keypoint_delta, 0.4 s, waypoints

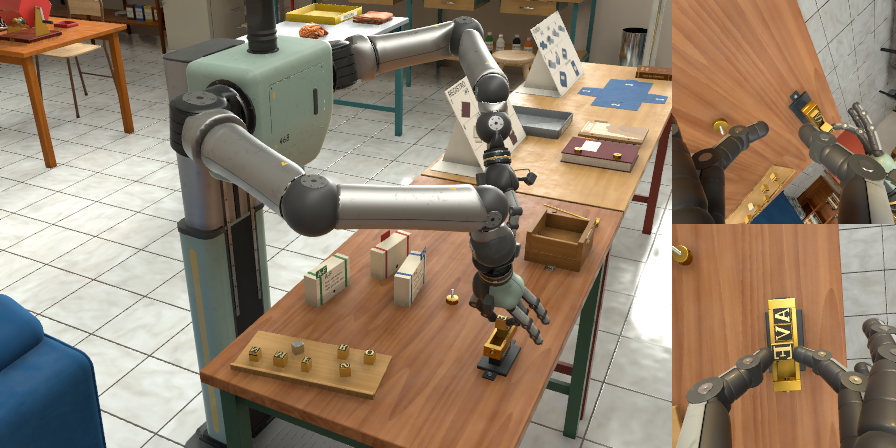R 294 807 1159, 20 91 37, 87 0 -49, 16, tips 0 -18 144, 23 78 145, 0 15 146, -23 77 146. L 342 738 1380, 6 85 -53, 32 -52 -79, 28, tips 0 23 145, 23 -101 131, 0 -22 147, -23 -101 131. Base. Camera 1714, -1 46 89, 100 3 0

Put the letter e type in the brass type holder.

R499503499512500492486500506t500508497i500500500m500486494r500500500 L500500500501497496498502503t500500500i500497497m500499500r500497497 B500500500
